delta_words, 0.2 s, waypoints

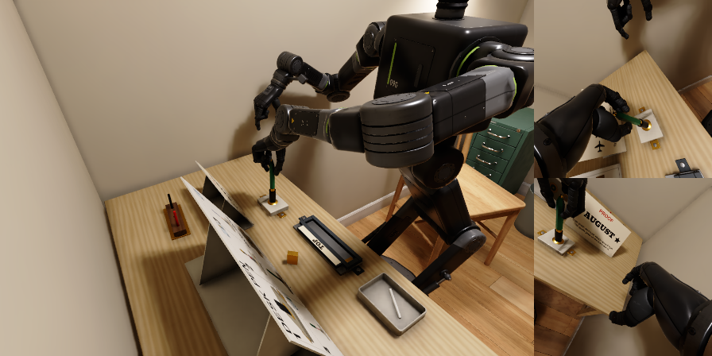R -10 461 1011, 0 100 0, -86 0 -52, 42, tips 15 8 124, 15 85 126, 6 44 74, -10 40 66, -22 39 60. L 4 487 752, 0 100 0, 61 -1 -79, 19, tips 15 -30 124, 24 -64 125, 7 -64 125, -10 -40 66, -21 -39 60. Base. Camera 633, -2 57 82, 100 3 0

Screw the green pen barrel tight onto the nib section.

R near 1 tipaway 0 open 1t500500500i500500500m500500500r500500500l500500499 L right 0 ccw 42 open 1t500501500i500500500m500500500r500500500l500500500 B500500499
